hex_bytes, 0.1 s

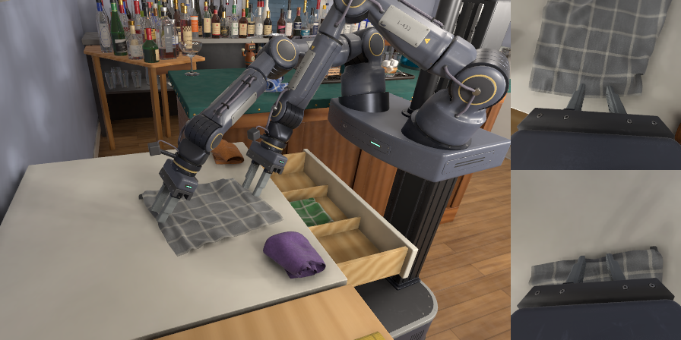R -212 494 651, -47 84 -27, -50 0 86, 38. L 12 495 777, -38 88 -28, -59 0 81, 39. Base. Camera 1301, 2 49 87, 100 -4 0

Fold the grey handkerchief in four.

7E1808822800800800A6B7E8808826800800800A56800800800
